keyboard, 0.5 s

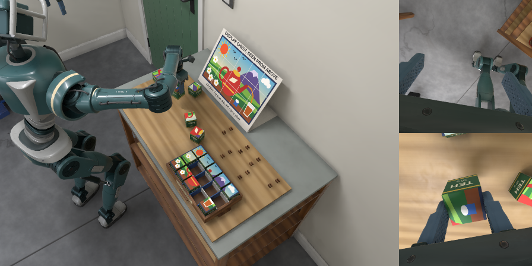R -105 1076 1044, 1 100 2, 74 1 -68, 47. L -708 908 1423, 0 100 0, 81 0 -59, 110. Base. Camera 2011, 0 81 59, 100 0 0

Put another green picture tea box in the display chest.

R> d27 r17 s134 i2 e27 j1 x4
